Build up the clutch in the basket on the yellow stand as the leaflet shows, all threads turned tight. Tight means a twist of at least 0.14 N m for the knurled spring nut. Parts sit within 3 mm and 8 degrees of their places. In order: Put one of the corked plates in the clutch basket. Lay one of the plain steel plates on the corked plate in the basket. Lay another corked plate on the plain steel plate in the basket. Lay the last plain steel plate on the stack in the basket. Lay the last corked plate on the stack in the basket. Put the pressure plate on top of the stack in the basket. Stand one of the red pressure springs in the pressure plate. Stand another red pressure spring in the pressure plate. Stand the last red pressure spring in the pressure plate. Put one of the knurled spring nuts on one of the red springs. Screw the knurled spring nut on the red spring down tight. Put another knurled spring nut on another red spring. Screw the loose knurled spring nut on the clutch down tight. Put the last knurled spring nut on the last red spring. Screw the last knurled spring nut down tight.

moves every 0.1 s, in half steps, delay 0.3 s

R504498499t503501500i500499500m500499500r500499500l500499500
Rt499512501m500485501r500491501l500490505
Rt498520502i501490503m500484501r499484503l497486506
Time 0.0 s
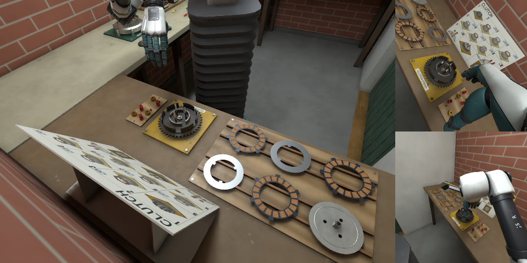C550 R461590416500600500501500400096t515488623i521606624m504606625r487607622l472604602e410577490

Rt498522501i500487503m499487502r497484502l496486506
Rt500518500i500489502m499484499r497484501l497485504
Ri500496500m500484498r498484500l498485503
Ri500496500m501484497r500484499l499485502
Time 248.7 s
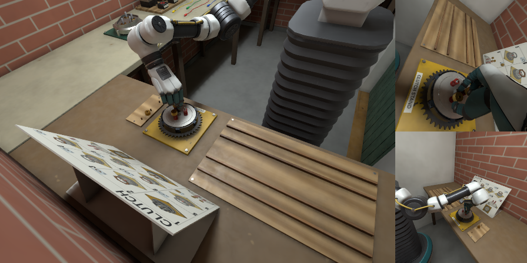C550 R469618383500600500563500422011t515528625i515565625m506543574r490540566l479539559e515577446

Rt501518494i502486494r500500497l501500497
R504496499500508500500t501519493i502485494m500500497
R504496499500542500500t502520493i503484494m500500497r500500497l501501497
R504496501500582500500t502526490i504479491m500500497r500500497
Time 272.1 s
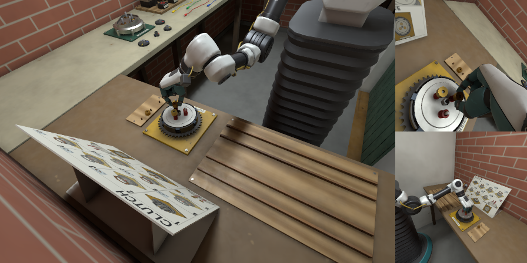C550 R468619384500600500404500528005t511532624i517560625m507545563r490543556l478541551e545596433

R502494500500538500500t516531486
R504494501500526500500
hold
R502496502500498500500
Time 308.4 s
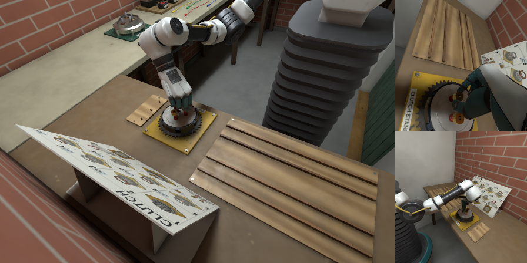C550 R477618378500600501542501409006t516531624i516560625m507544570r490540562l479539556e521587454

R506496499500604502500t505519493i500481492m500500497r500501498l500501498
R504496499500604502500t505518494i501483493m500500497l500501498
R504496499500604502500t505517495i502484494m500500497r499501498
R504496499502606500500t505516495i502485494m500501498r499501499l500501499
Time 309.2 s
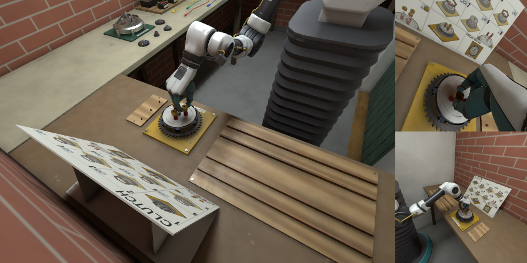C550 R477618379501600500416501446006t515531624i517561625m507545563r490541557l478541551e546601446

Rt504522492i503477491
Rt504522492i503476490
hold
R504494499502502500500t502516495i503483494
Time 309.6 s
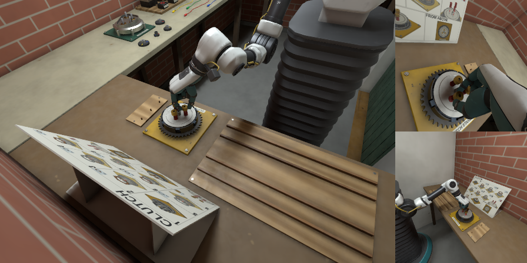C550 R477618379500600500401500490006t515532624i517561625m507545563r490543556l478542551e551601437

R506494499502514500500t501505498i501494498
R506494499500522500500t500499500i500501500
R504496499500506500500t500497500i500503500
R504496499500478500500
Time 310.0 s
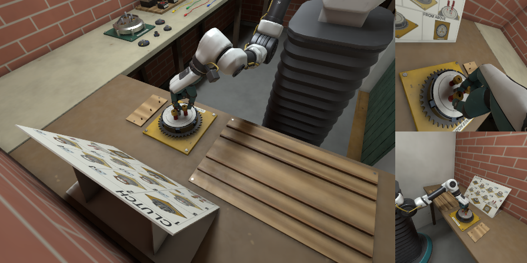C550 R477618379500600500400500491006t516532624i515561625m507545563r490543556l478542551e552600436

R502498502500442498500
R502498502500414498500
R500496502500400500500
R502496502500396500500
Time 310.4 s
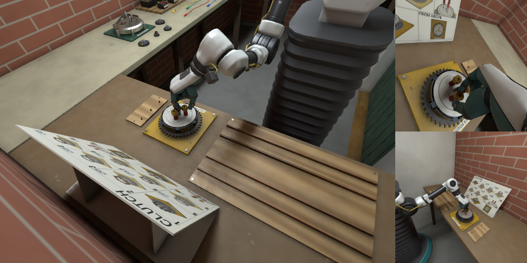C550 R477618378500600500401500488010t516530624i515565625m507545563r490543556l478542551e551601438

R504496501500396500500t500499500m500499502r500499502l500499501
R504496499500394500500m500499504r500498502l500498502
R504496499498394498500t499499500i500501500m500500506r500497503l500499503
R502496500498396498500r500499506l501499506
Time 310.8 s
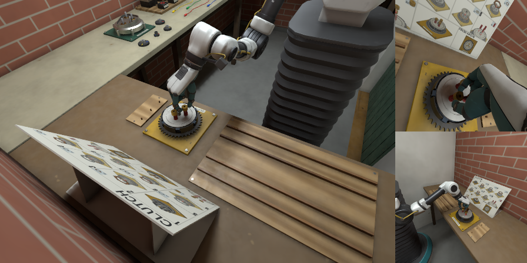C550 R477618379500600501430501429011t516529624i515565625m507545563r490543556l478542551e539600454

R502496500498396498500m499500502
R502496500500394498500t499499501m499500502r500500503
R502496500500394498500r500500502l500500502
R502494500498402498500m500500502r500500502l500500502
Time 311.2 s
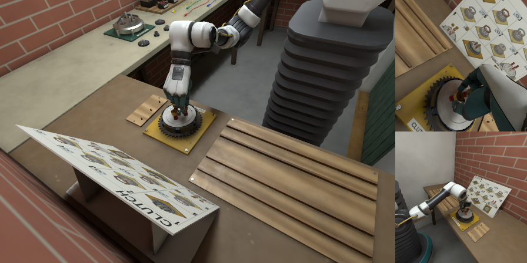C550 R477618379500600501493501400012t516528624i515566625m507544569r490540561l478540556e526591459

R504494499498434498500m500500502r500500502
Rm500500502r500500502
Rm500500502
Rm500500502
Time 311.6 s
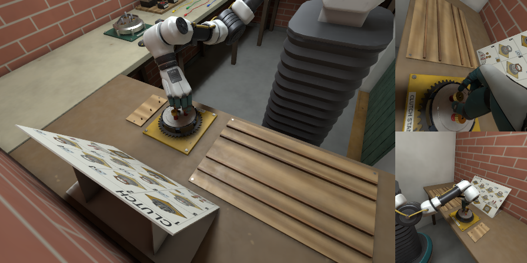C550 R477618378500600500558500419013t515527625i515566625m506544571r490540565l478539559e519582446

Rm500500502
hold
Rt500506499i500496500
Rt500506500
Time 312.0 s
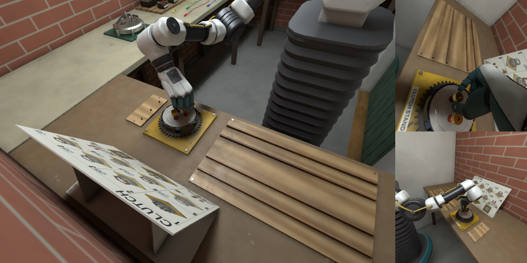C550 R477618379500600500563500422013t515527625i515566625m506544573r490540566l479539559e519582446

Rt500501500i500496500
Rt500505499i500497499
Rt501513496i501490497m500500498r500500497l500500498
Rt502520493i503484494m500500497
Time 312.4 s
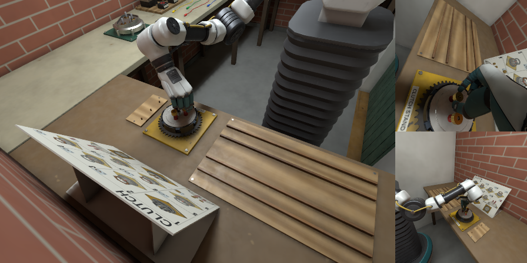C550 R477618379500600500562500422009t515529625i516563625m506544574r490540566l479539559e519582446

R504496499500506500500t502523492i503481493m500500497r500500497l501500497
R504496499500538500500t503523491i503481492m500500497r500500497
R504496499500576502500t503524490i503480491m500500497r500500497l501501498
R504496501500598502500t503524491i504481492m500500497r500500497l501501498
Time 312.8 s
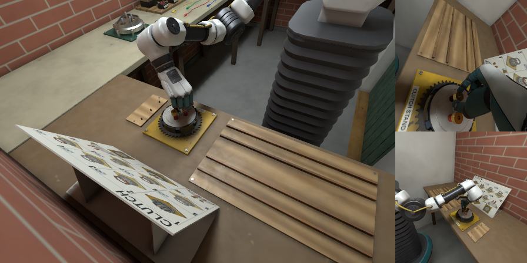C550 R477618379501600500561500421006t515531624i516560625m506544571r490540563l479539557e519582446

R504496499500604500500i504480492m500500497r500500497l500500498
R504496499500604500500t504525490i504478490m500500497l500500498
R504496499500604502500m500500497r500501497l500500498
R504494497500604502500t506526490i499478490m500500497l500501498
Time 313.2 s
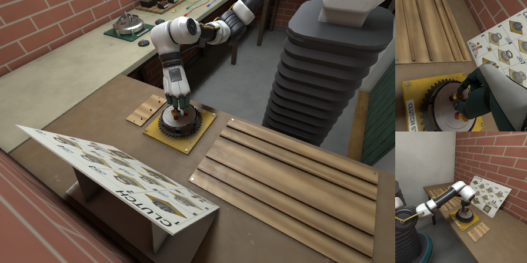C550 R477618379501600501507501400006t514532624i518560625m506544568r490540560l479540554e524590459

R504494497500606502500t510531486i496475487
R502494498500606502500t513532485i497473485m500501498r499501499l500501499
R496494503502606502500t513531486i503473486l500501499
R497496505502606502500t509524490i503478490r499501499
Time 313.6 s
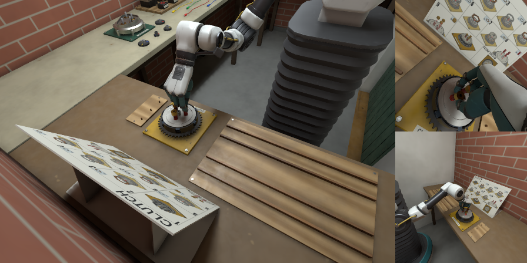C550 R478618378501600500440501420002t510534623i519558624m506544564r490541557l479541552e538599455

R501496506502598502500t504519493i502483493r500501499
R505494505502564502500t498514495i502487495
R505494503502528502500t496511497i502488496
Rt496509497i502489496r500501500
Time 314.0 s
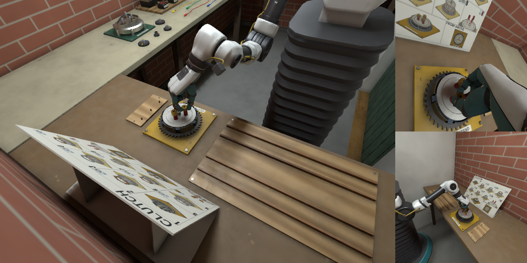C550 R477618378501600499402500478002t522536623i516560624m506545563r490542556l478542551e550601439

Rt496509497
Rt496509497
R502496502500500500500t495509497i501487496
Ri502487496
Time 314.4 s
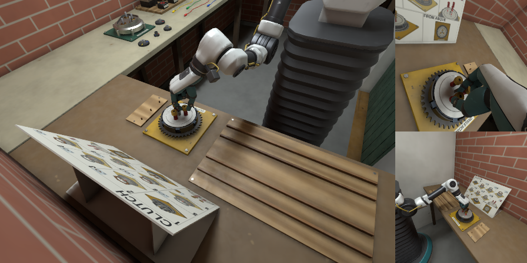C550 R477618378500600499400499491003t520535624i516561625m506545563r490543556l478542551e551600436

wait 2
R505496503504512499500t496509497i502489496
R505496505504520499500t498504499i500495499
R505496505502506500500t500499500i499500500
R505498505502478498500t500497500i499502500
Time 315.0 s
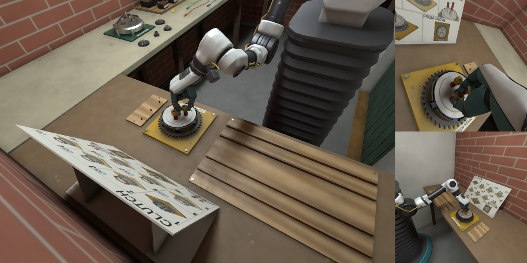C550 R477618378499600499400499494004t519534624i516561625m506545563r490543556l478542551e552600436

R503498506502442498500t500497500i500502500
R503498504502412498500
R502498502500398500500t500499500
R502498500500394500500
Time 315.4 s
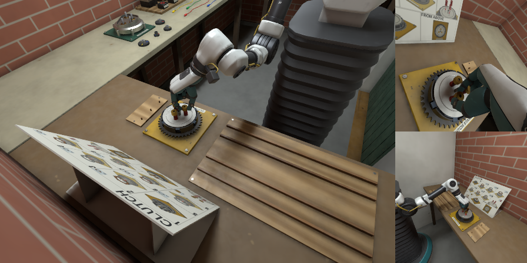C550 R477618378500600500402500482008t520532624i516564625m506545563r490543556l478542551e551601438

R504498499500392500500
R506496499500394498500i500500499
R506496499500394498500
R504496499500392498500
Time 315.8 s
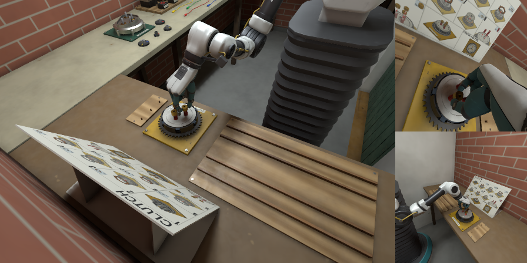C550 R477618379500600501436501423009t520531624i516564625m506545563r490543556l478542551e539600454

R502496500498392498500
R502496500498392498500
R502494500498392498500t499499500m500499502r500499501l500499501
R504494497498400498500
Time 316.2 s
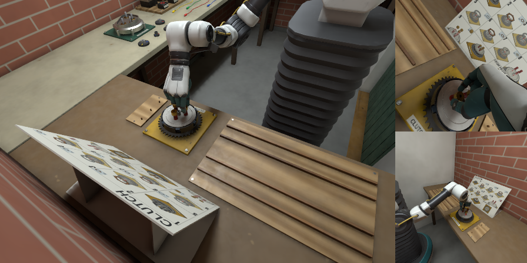C550 R477618379500600502502502400009t520531624i516564624m506545563r490543556l478542551e526591459

R504494497498434498500t499499500
R506494499500472500500t499499500i500500501m500500502r500499502l500500502
Rt498500500m500500502
R502494502500500500500m500500502
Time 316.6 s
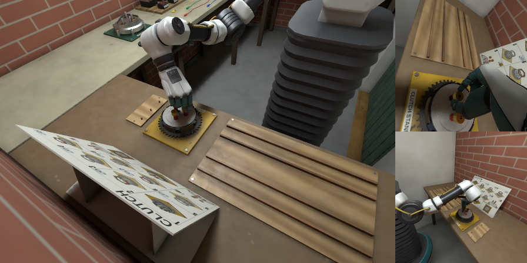C550 R477618378500600500561500421010t519529624i516564624m506544564r490542557l478541552e519582446

R502496502r500500501
Rl501499501
hold
Rt498504500i500496500m500500508r500499507l501498506
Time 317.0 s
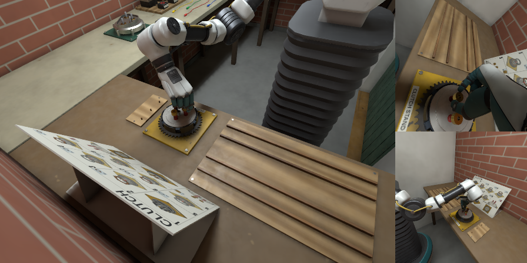C550 R477618379500600500563500422011t518529624i516565625m506544566r490541559l478541554e519582445

hold
Rt498502499i500497499m500500506
Rt499511496i501489496m500500499r500500499l500501499
Rt501519493i503482492m500500497r500500497l501500497
Rt502525491i504477490m500500497l501500497
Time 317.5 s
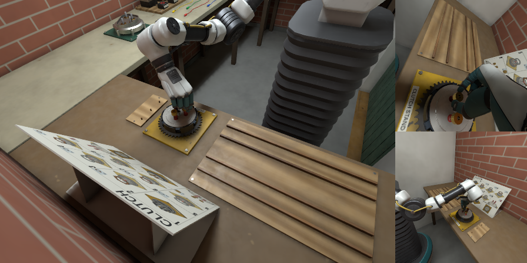C550 R477618379500600501563500422008t517530624i516562626m507544574r490540565l479539559e519582445

R502496500500522502500t502531487i505472486m500500497r500500497l501500497
R500496500500560502500t503533485i506470485m500500497r500500497
R500496500500590502500t503534484m500500497l500500498
R502496500498602500500t502532485m500500497r500500497l500500498
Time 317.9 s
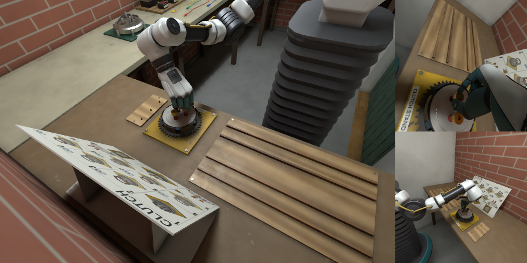C550 R477618379500600501562500422005t517532623i516560624m507544571r490540563l479539557e519583447

R502496500498606500500t502529487i506472486m500500497l500501498
R502496498498604502500t502527489i505474488m500500497r500501497l500501498
R500496498500604502500t501524491i504476490m500500497l500501498
R500496500500604502500t501522491i504478491m500500497
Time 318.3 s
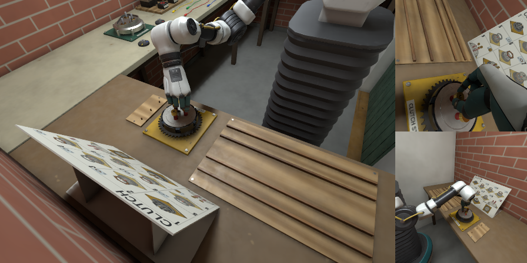C550 R477618379501600501507501400004t517533623i516560624m507544567r490540559l479539554e526591460

R502496500500606500500t501521492i502480492m500501498r499501499l500501499
R502496500500604502500t503519493i499483493l500501499
R500496502502606502500t505517495i500484494r499501499
R501496504502604502500t505515495i502485494r500501499
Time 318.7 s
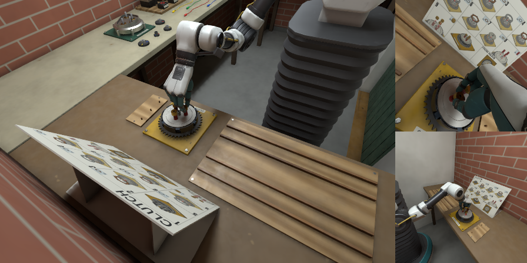C550 R477618378500600500440500420004t514533623i520560625m507544564r491541557l479541552e540600454

R503496504502582502500r500502499
R505496503502544502500t502513496i501486495
Rt501515495i501484494
Rt502518494i503480492
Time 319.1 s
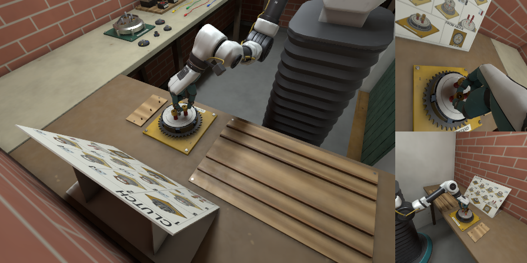C550 R477618378500600500402500478005t517533623i517561625m507545563r490542556l478542551e551601438

Ri504479492
R504496501500500500500t501518493
hold
hold
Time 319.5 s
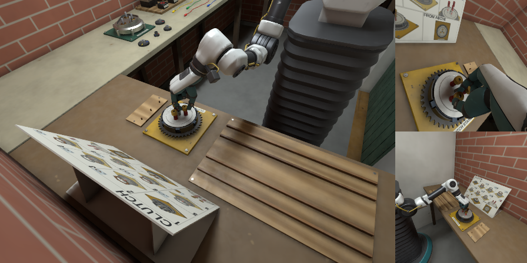C550 R477618378500600500400500490005t518534623i517561625m507545563r490543556l478542551e552600436

hold
R502496500500500500500
hold
hold
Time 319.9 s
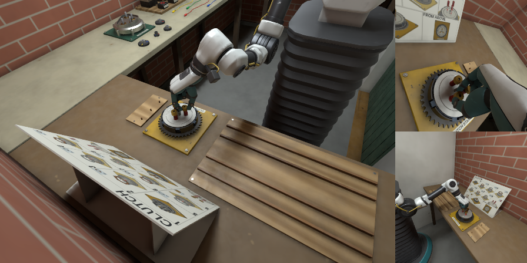C550 R477618378499600500400500491004t519534623i518561625m507545563r490543556l478542551e552600436

R504496501
Rt500517494
R504496501500508500500t500508498i500490497
R504496501500520500500t500499500i500501500
R504496501500514500500t500498500i500502500
R502498502500490500500t501498500i501502500
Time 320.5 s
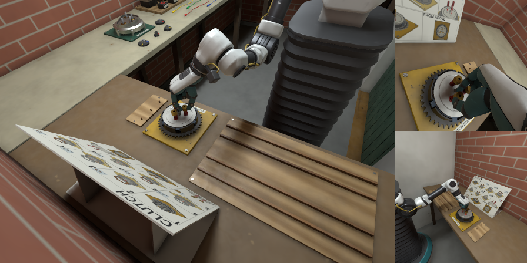C550 R477618378499600500400499492005t518533623i518561625m507545563r490543556l478542551e552600436

R502498502500456500500
R500498502500424500500
R502496502500404500500t499498500i499500500m500500501r500499501l500500501
R502496502500396500500m500499503r500499502
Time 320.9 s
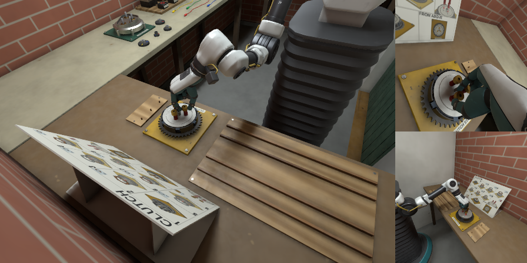C550 R477619378500600500401500487008t518531624i518564625m507545563r490543556l478542551e551601437

R502494500500394500500
R504494499500394500500l500499501
R504494499500396498500
R504496499500396498500t499499501i499501500m500500504r500500503l501498503
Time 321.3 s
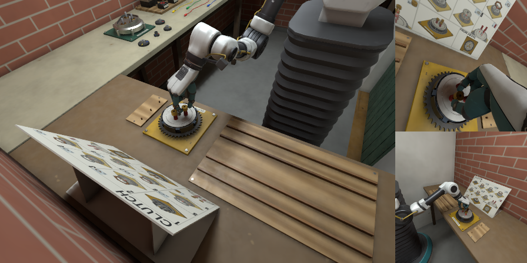C550 R477619379500600501431500427010t518529624i517564625m507544565r490542557l478542552e541600453

R502496500498394498500t498499501m500500506r500500504l501499502
R502496500498394498500t498499501i499502500m499500506r500500504l501498503
R500494500498396498500i499501500m499500502r500500503l501498503
R502494498500398498500t499499500m500500502
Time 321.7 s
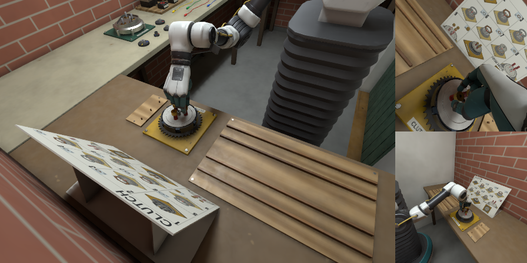C550 R477619379499600501495501400011t517528624i516565625m507544569r490542560l478540554e527592459

R504494497500420498500m500500502r500500502
R504494497498458500500l500501501
hold
Rr500499501l500501501
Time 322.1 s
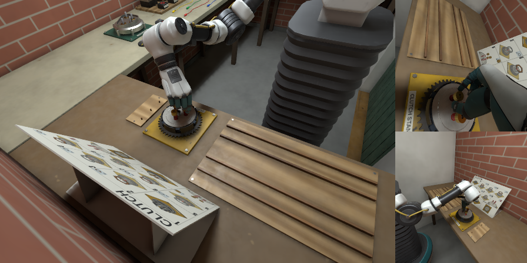C550 R477618378500600500558500419013t515527625i516566625m506544573r490542563l479538557e519583447

R503496504l500500501
Rt500506500i500495500r500498502l500500502
hold
Rt500502500i500499500
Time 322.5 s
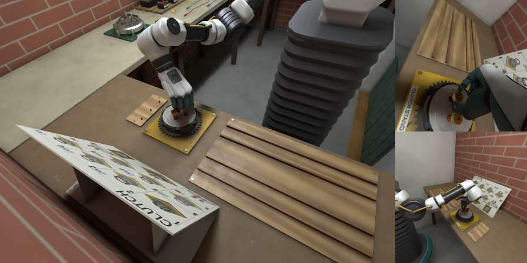C550 R477618379500600500563500422013t515527625i516566625m506544574r490541565l479539558e519582446

R504496499t501509497i501492497m500500499r500500499l500501499
R504496499500508500500t501514495i502488495m500500497r500500497l501500497
R504496499500544500500t501517494i502486495l501501497
R504496501500580500500t502524491i503480492m500500497r500500497
R504496501500600500500t503530487i504475488m500500497r500500497l501501497
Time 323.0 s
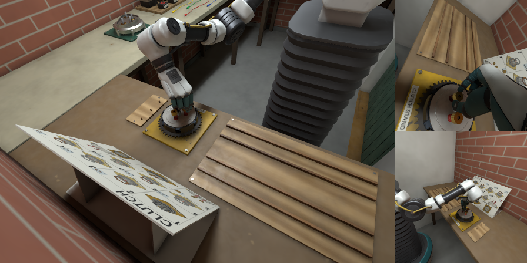C550 R477618379500600500562500422007t516531624i516562625m506544573r490540565l478539559e519582446

R504496499500604500500t505531486i506473487m500500497
R504494499500604500500t506527489i504476489m500500497r500500497l500500498
R504494497500604502500t508529488i504473488m500500497r500500497l500500498
R502494500500606502500t508528489i505475489m500500497l500500498
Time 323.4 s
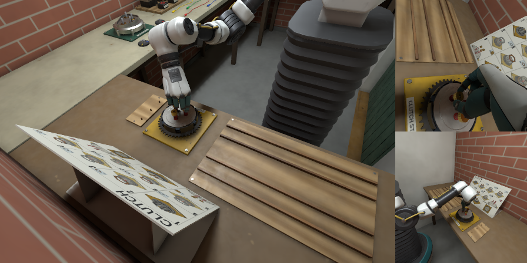C550 R477619379500600501514501401005t512533623i517560624m506544569r490540562l479540555e525591459

R504494499500606502500t508526490i502477490m500500497r500501498l500501498
R502496500500604502500t508524491i504479492m500500497r500501498
R502496500500604500500t507520493i503482493m500501498l500501499
R504496497500606500500t508518493i498483493r500501499l500501499
